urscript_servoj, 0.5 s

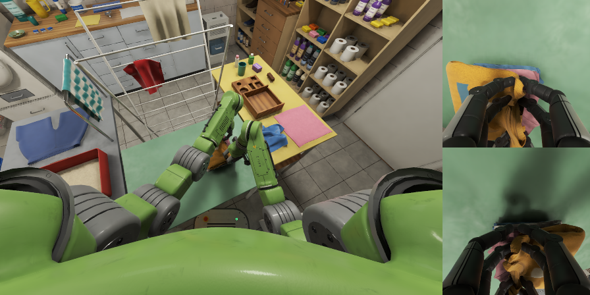R joints -14 -30 62 75 148 129 36, 404 -50 897, -1 25 -97, -43 87 23, 5, tips 18 -11 147, 18 10 147, -18 14 147, -18 -11 146. L joints -27 19 42 35 123 133 -89, 527 3 900, -9 19 -98, 40 -89 -20, 3, tips 19 11 146, 18 -8 145, -18 -14 145, -18 9 145. Torso joints 772. Base. Head 0 62. Camera 94 1 1600, 47 0 -88, 0 -100 0
servoj([-0.2500, -0.5263, 1.0758, 1.3096, 2.5857, 2.2565, 0.6293]) # right
rq_move(244) # right
set_thumb([0.018, -0.011, 0.147]) # right
set_index([0.018, 0.010, 0.147]) # right
set_middle([-0.018, 0.014, 0.147]) # right
set_ring([-0.018, -0.011, 0.146]) # right
servoj([-0.4758, 0.3398, 0.7290, 0.6048, 2.1548, 2.3220, -1.5481]) # left
rq_move(248) # left
set_thumb([0.019, 0.011, 0.146]) # left
set_index([0.018, -0.008, 0.145]) # left
set_middle([-0.018, -0.014, 0.145]) # left
set_ring([-0.018, 0.009, 0.145]) # left
set_torso([0.772])
set_base([0.000, 0.000, 0.0000])
set_head([0.0009, 1.0828])

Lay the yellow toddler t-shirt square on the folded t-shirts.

servoj([-0.2857, -0.5285, 1.0806, 1.3060, 2.5143, 2.2514, 0.6620]) # right
rq_move(213) # right
set_thumb([0.018, -0.019, 0.147]) # right
set_index([0.018, 0.019, 0.147]) # right
set_middle([-0.018, 0.020, 0.147]) # right
set_ring([-0.018, -0.019, 0.147]) # right
servoj([-0.4723, 0.3192, 0.7205, 0.6503, 2.2026, 2.2861, -1.5235]) # left
rq_move(209) # left
set_thumb([0.019, 0.019, 0.147]) # left
set_index([0.018, -0.019, 0.147]) # left
set_middle([-0.018, -0.021, 0.148]) # left
set_ring([-0.018, 0.021, 0.147]) # left
set_base([0.000, 0.000, -0.0004])
